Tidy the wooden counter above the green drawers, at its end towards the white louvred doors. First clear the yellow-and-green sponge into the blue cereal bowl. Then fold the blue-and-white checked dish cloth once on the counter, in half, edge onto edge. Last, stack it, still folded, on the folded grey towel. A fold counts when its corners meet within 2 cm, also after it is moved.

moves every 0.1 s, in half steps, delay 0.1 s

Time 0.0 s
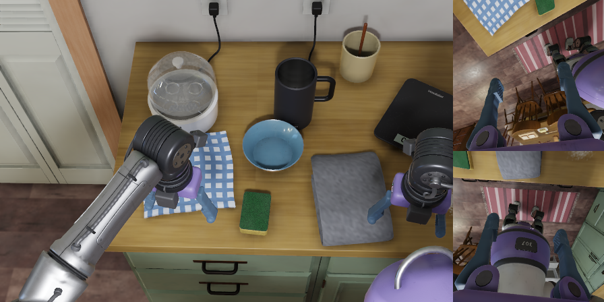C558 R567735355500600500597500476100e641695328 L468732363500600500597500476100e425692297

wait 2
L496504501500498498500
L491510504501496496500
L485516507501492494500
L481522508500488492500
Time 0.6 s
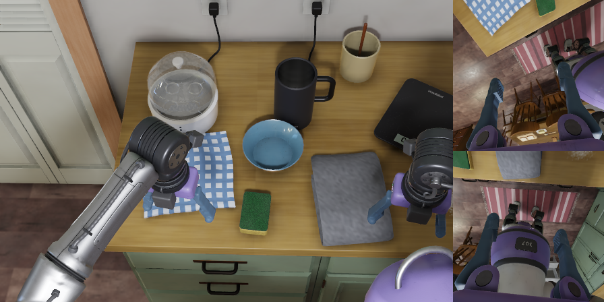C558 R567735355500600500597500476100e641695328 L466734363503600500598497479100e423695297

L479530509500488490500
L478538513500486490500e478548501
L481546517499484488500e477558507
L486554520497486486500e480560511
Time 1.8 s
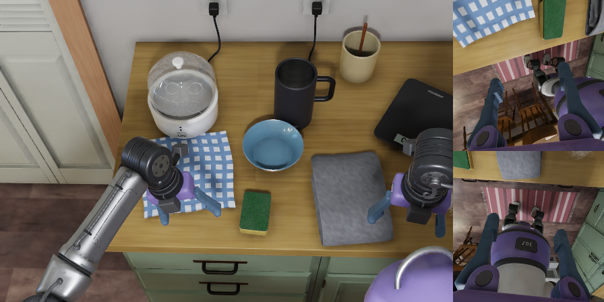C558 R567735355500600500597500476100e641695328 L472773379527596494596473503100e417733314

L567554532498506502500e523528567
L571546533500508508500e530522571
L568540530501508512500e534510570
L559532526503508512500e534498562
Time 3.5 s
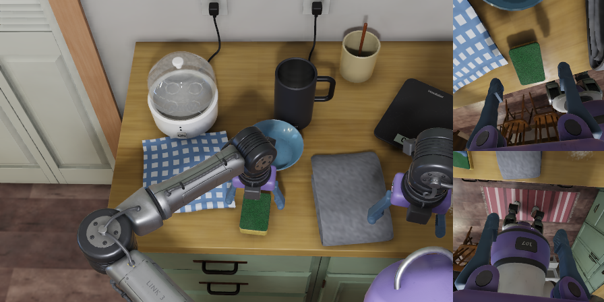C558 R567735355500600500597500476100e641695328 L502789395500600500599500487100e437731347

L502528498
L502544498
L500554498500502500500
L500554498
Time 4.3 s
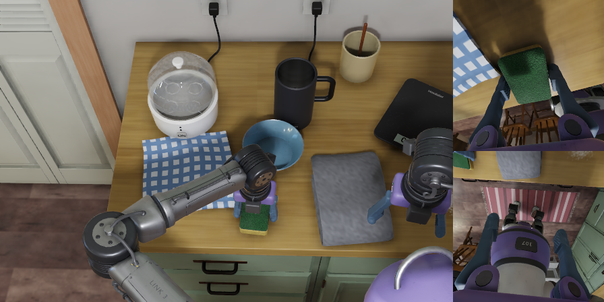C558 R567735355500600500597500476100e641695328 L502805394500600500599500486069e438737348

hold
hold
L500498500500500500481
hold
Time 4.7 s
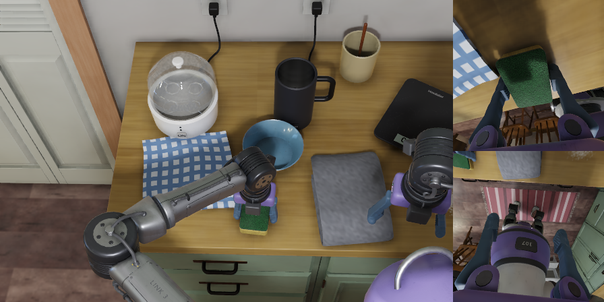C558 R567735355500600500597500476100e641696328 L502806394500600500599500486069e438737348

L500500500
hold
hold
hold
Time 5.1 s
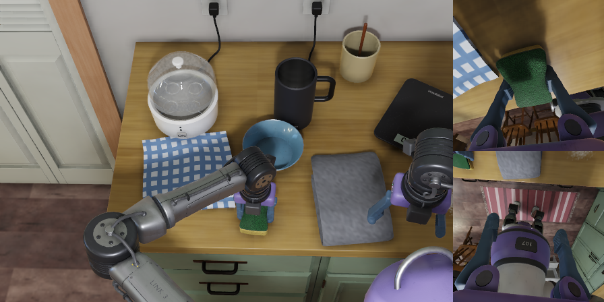C558 R567735355500600500597500476100e641695328 L502806394500600500599500486051e438737348

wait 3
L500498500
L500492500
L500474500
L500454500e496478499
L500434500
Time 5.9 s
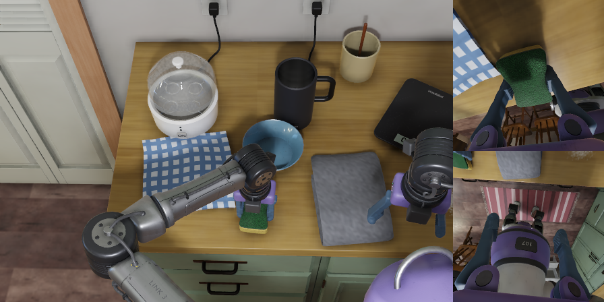C558 R567735355500600500597500476100e641695328 L502800394501600500599500486053e437735347

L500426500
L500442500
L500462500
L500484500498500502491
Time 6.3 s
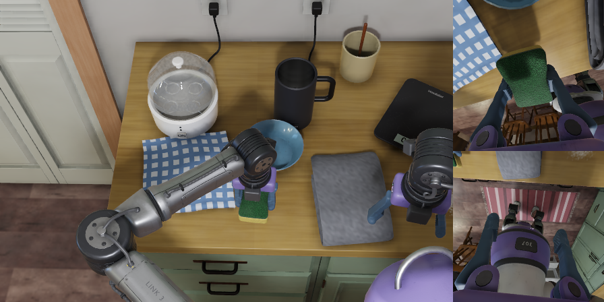C558 R567735355500600500597500476100e641695328 L502788394500600500599500486056e437731347

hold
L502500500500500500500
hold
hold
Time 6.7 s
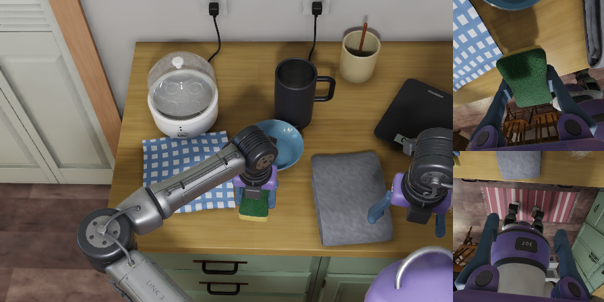C558 R567735355500600500597500476100e641695328 L502787394500600500599500486055e437731347

hold
L503500514
L509500533
L517498558
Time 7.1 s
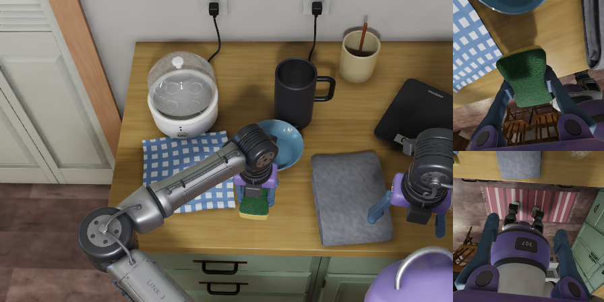C558 R567735355500600500597500476100e641695328 L503787397500600500599500486048e439731349

L522498579
L525498593e562492548
L528500596
L528498598
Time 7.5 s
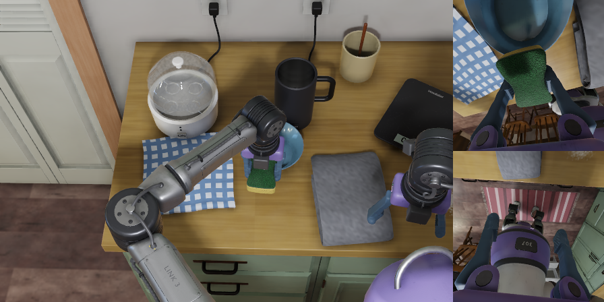C558 R567735355500600500597500476100e641695328 L508787416500600499599500486048e452730359

L527500594
L522512579
L515526558
L507540533
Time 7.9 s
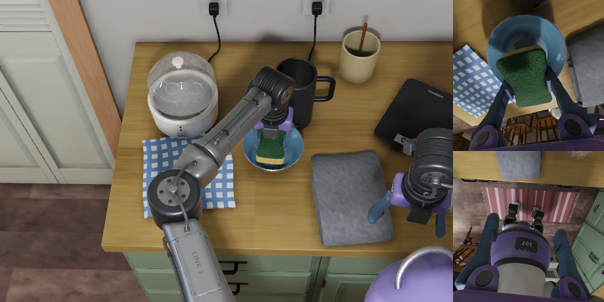C558 R567735355500600500597500476100e641695328 L513789433500600499599500486048e469732367

L503550512
L501546504e502516500
L500536500502500500512e500508502
L500522500
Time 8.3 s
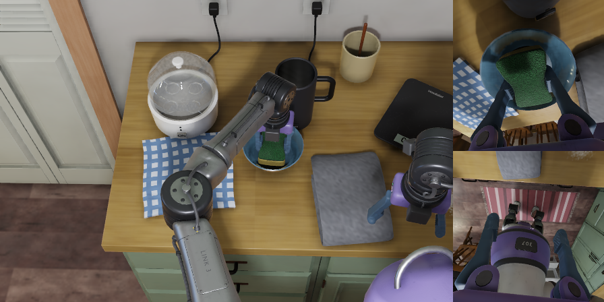C558 R567735355500600500597500476100e641695328 L514799435500600500599500486048e471736368

L498510500500500500530
L498504500
L500502500
hold
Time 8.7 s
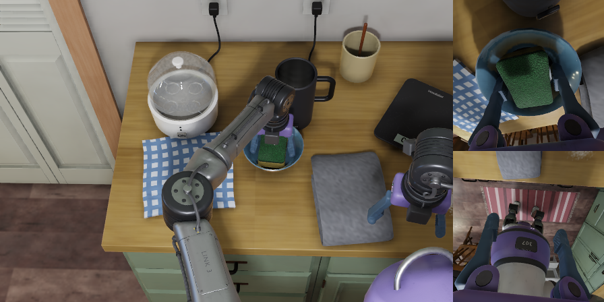C558 R567735355500600500597500476100e641696328 L513800435500600500599500486078e471736368

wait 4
L500500500
L500496500500500500511
L500480500
L500462500500500500518
L498442500
L494428499
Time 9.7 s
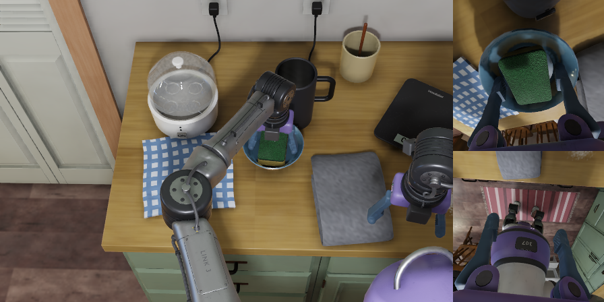C558 R567735355500600500597500476100e641696328 L513793435500600500599500486087e470733368

L474434494500496500500
L448454489500494500504
L421478487500492500500e441488474
L404496485500490500490e434496470
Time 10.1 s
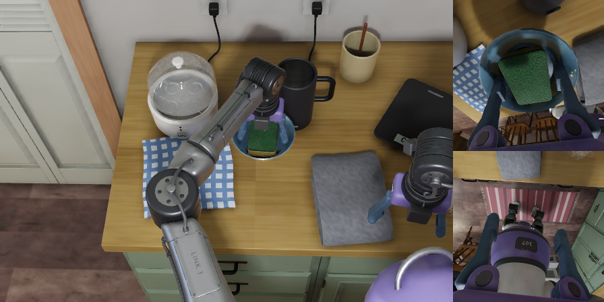C558 R567735355500600500597500476100e641695328 L503783433500600500599500490087e462729364

L396502483500490500490e433498466
L396510483500490500492
L398512482500492500500
L398514482498492500489
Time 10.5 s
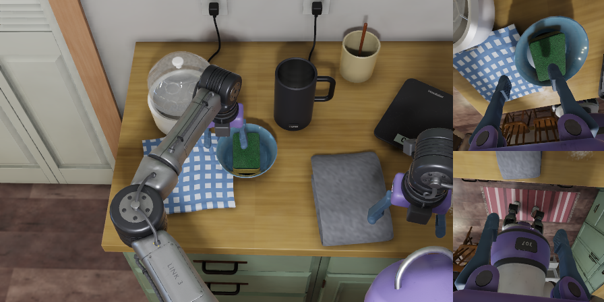C558 R567735355500600500597500476100e641695328 L480784429500600500600500497069e447730356

L398512482498492500500
L398512482500492500489
L398512482500492500500e461500462
L398512482500492500495
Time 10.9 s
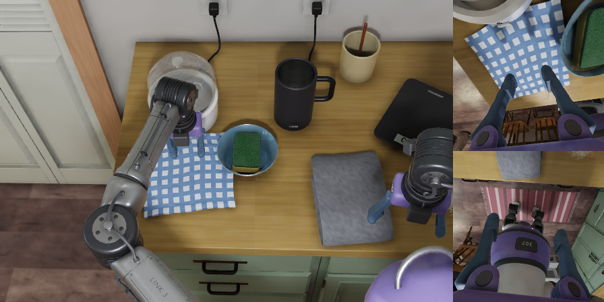C558 R567735355500600500597500476100e641695328 L457787425500600500600500503047e437731347

L400512484500492502500
L408512484500492502500
L434508488500494500500
L460504495
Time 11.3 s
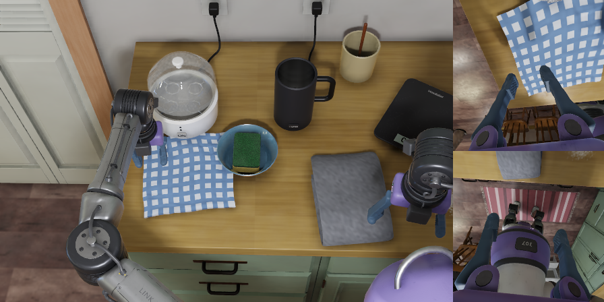C558 R567735355500600500597500476100e641695328 L438789422500600500600500509042e432733342

L481500498
L496500499
hold
hold
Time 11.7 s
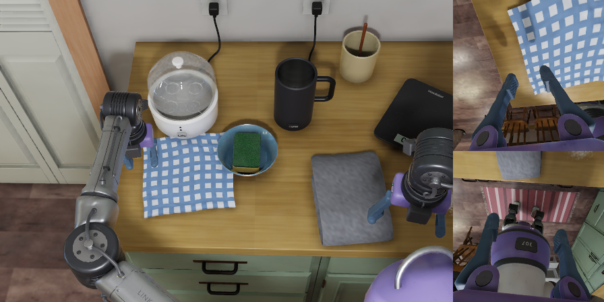C558 R567735355500600500597500476100e641695328 L436789422500600500600500509042e432733341

L500500500
hold
L502500502500498500496
L515500503499498496500
L532498507500500492493
L558496512502500483500
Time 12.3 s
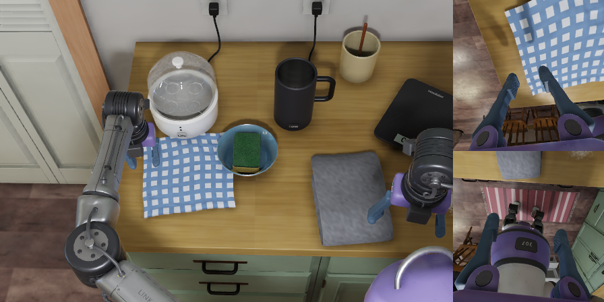C558 R567735355500600500597500476100e641695328 L439789422503600500599497510033e432733342

L584496516503500475496
L597496521502500473500e516500517
L603494522504500470497e515502519
L601494520504498470500e514506517
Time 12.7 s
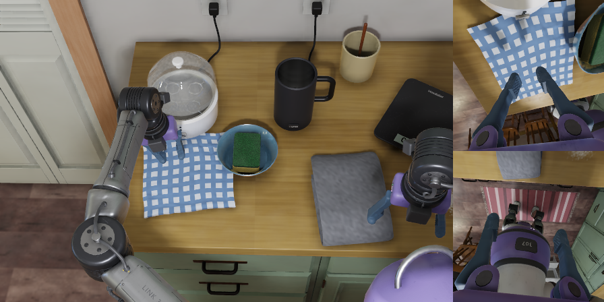C558 R567735355500600500597500476100e641695328 L459788426523597502597477510026e436733346

L594494518502498471500e516508515
L577494515503500477500
L554496510502500483500
L528498506
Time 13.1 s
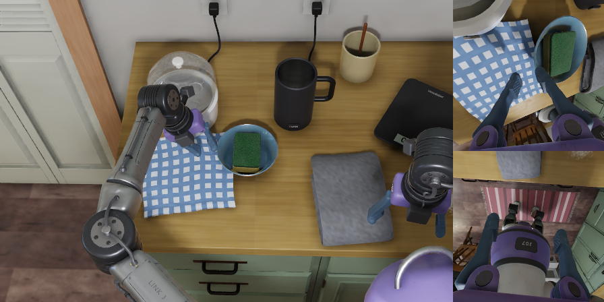C558 R567735355500600500597500476100e641695328 L476787430539592504591461510026e439735349

hold
hold
hold
hold
L504510499
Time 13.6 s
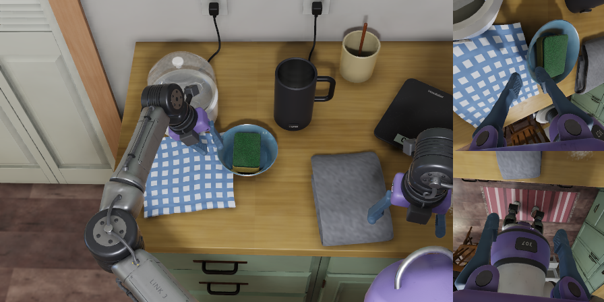C558 R567735355500600500597500476100e641695328 L477787430540592504591460510026e439735349

L508522500
L513532501
L515538501
L515538501
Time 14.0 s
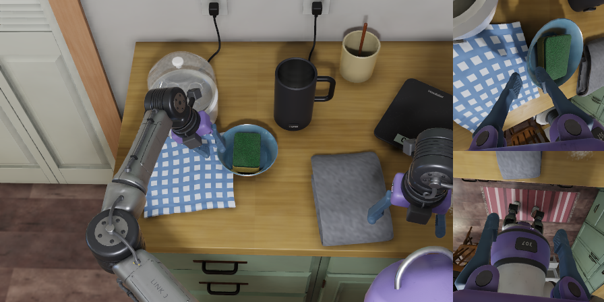C558 R567735355500600500597500476100e641695328 L479792430540592504591460510026e440738350

L513530501500500500494
L508520500
L504512501
L502506500
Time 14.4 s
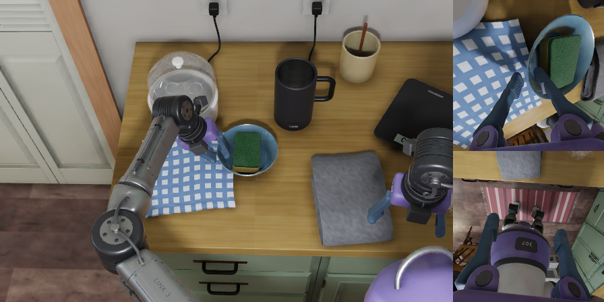C558 R567735355500600500597500476100e641695328 L482798430540592504591460510020e441740351

hold
hold
L500500500500500500487
hold
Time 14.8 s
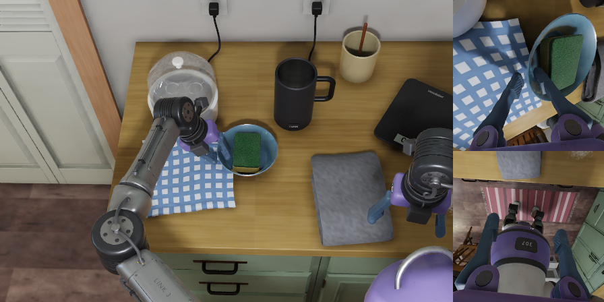C558 R567735355500600500597500476100e641695328 L482799430540592504591460510020e441740350

hold
hold
hold
hold
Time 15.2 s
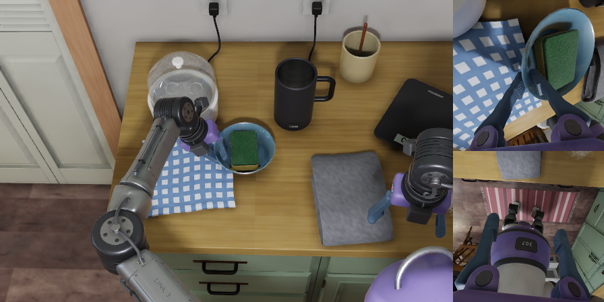C558 R567735355500600500597500476100e641695328 L482798430540592504591460510005e441740350

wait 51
L500492500
L500486500
L500482500
L500482500
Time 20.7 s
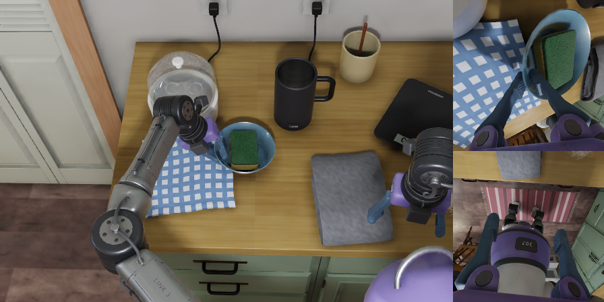C558 R567735355500600500597500476100e641695328 L482796430540592504591460510005e440739350

L500486500
hold
hold
hold
L502498502501500494500
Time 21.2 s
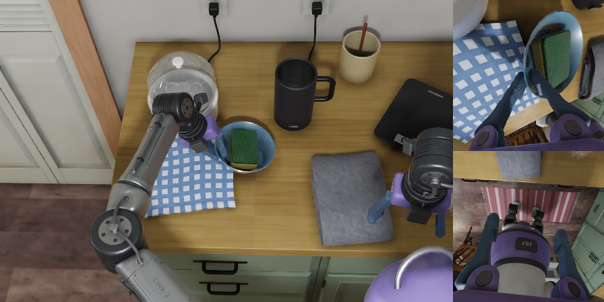C558 R567735355500600500597500476100e641695328 L482795430540592504591460510005e440738350

L504498501501500487500
L511496502502500483500
L519496502502500483500
L533498503501500487500
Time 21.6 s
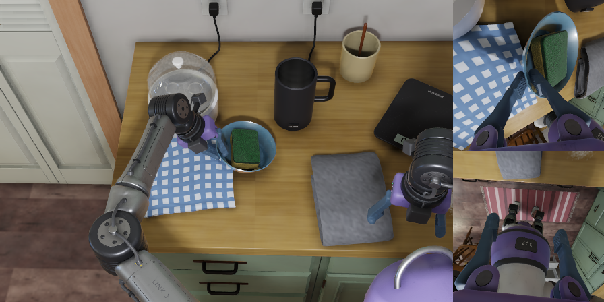C558 R567735355500600500597500476100e641695328 L483794431548587505587451509005e440740350

L548500505e513496513
L555502506
L553502507
L538508504
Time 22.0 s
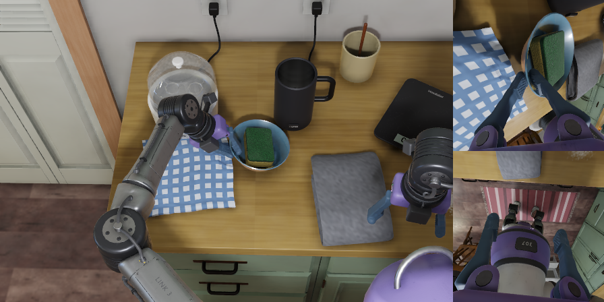C558 R567735355500600500597500476100e641695328 L494794432552585505585448509005e443740353

L523514503
L511516502
L504516501
L500512500
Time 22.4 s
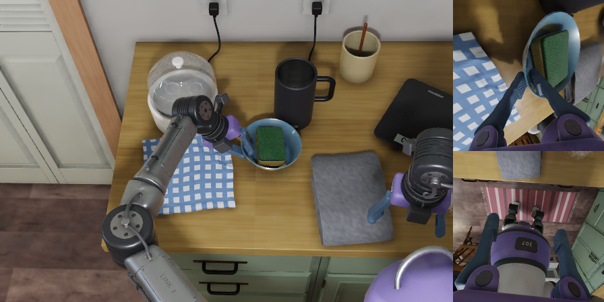C558 R567735355500600500597500476100e641695328 L498797432552585505585448509005e445742354

L498506500500500500518
hold
hold
hold
hold
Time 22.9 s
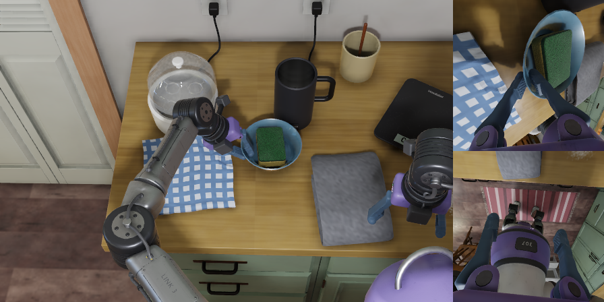C558 R567735355500600500597500476100e641695328 L498798432552585505585448509004e445742354

hold
L500502500
hold
hold
hold
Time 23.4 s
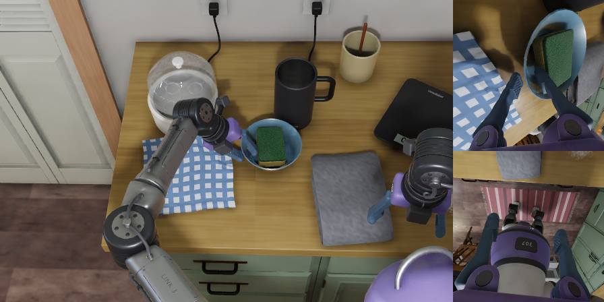C558 R567735355500600500597500476100e641695328 L498799432552585505585448509024e445742354

L500498500
L496490499
L489480498
L481464498
L472452496
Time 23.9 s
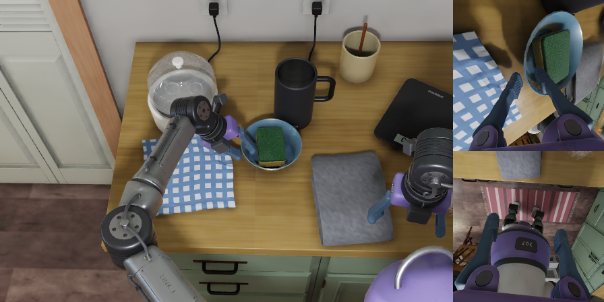C558 R567735355500600500597500476100e641695328 L496794432552585505585448509024e444740353

L458454495499500504500
L443464492498500511507
L424482489498500519500
L404500483497500525510
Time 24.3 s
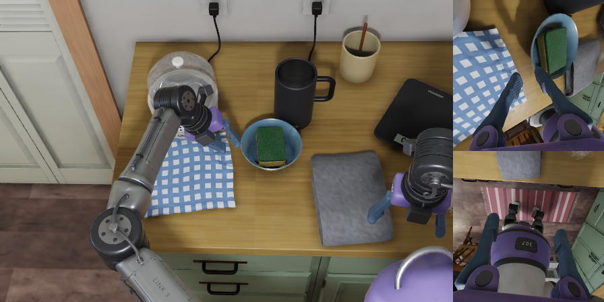C558 R567735355500600500597500476100e641695328 L483787430545589505589455510031e440737350

L395506481498502529500e477482481
L395506481496502530504e482484482
L396506483496500530500e486488483
L394508483497500531504e486492483
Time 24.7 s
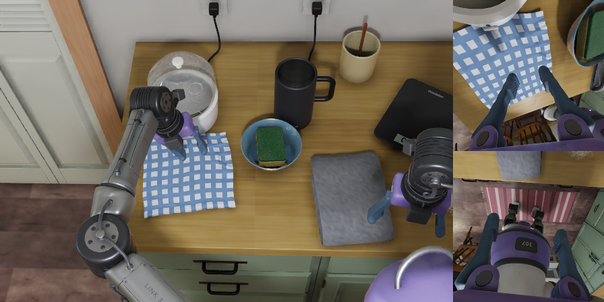C558 R567735355500600500597500476100e641695328 L460788426525597503596475510038e435734345

L393506481497500531500e487488487
L398504482496500530500
L419502486497500523500
L446504490498500517500
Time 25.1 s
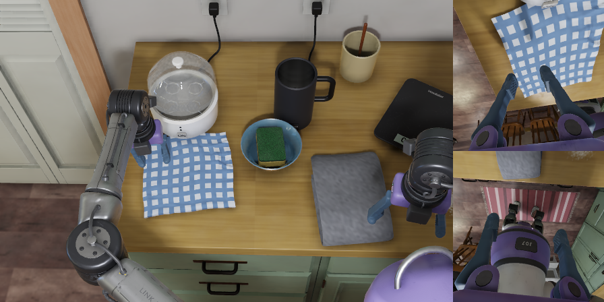C558 R567735355500600500597500476100e641695328 L439789422504600500599496510042e432732342

L472502496
hold
hold
hold
hold
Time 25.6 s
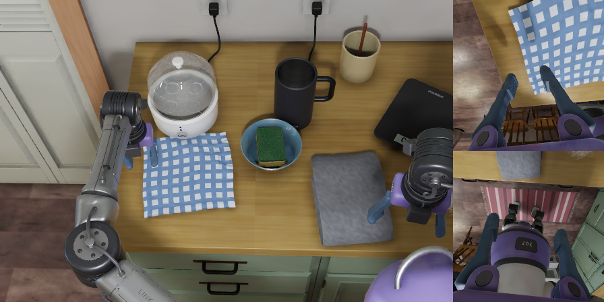C558 R567735355500600500597500476100e641695328 L436789422500600500600500510042e432732342

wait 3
L502522500
L502544498
L500560498
L500566498
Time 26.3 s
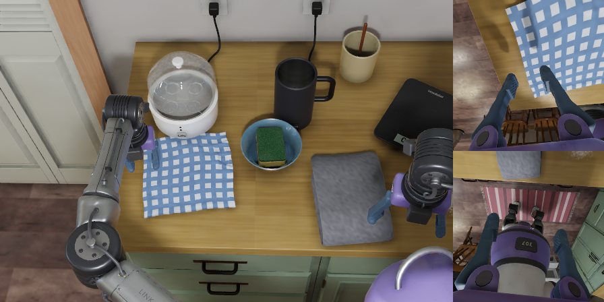C558 R567735355500600500597500476100e641695328 L436795422500600500600500510042e432735342

L500556498
L500540500
L500522500
L500510500
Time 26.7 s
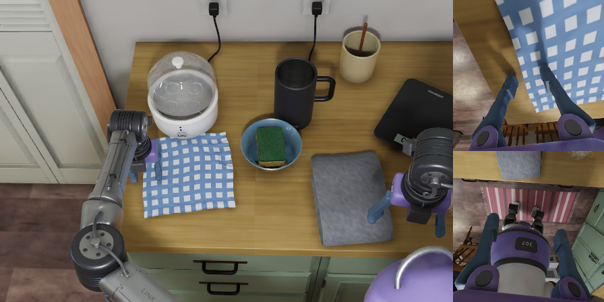C558 R567735355500600500597500476100e641695328 L436806421501600500600499510042e433738342

L500510500
hold
L500510500498500502500
hold
L500510500498500502492
L502508500
